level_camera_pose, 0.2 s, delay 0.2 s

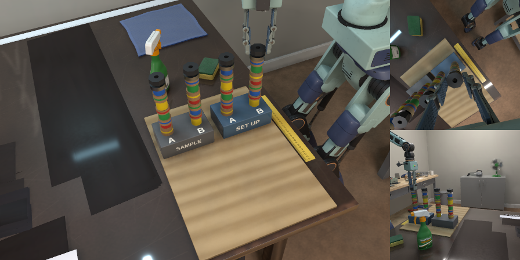R 133 547 808, 0 100 -1, 100 0 -5, 42. Camera 834, -6 74 68, 100 8 0
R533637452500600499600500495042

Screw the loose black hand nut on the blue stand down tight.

R533637452500600499599500489033
